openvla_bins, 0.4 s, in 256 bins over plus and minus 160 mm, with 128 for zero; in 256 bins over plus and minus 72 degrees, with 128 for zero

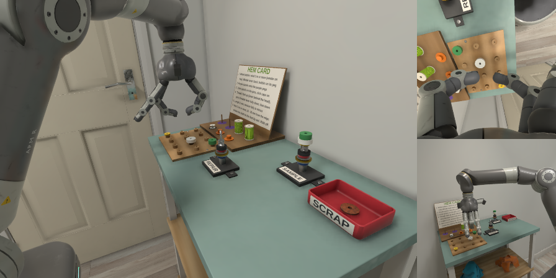R -82 -76 682, 8 93 37, -99 12 -9, 24, tips 0 -25 158, 30 125 157, 0 22 160, -30 122 159. Base. Camera 300, -8 -92 -38

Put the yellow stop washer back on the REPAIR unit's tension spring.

84 124 184 129 130 129 41 128 128 128 128 128 128 128 128 128 128 128 128 128 128 128
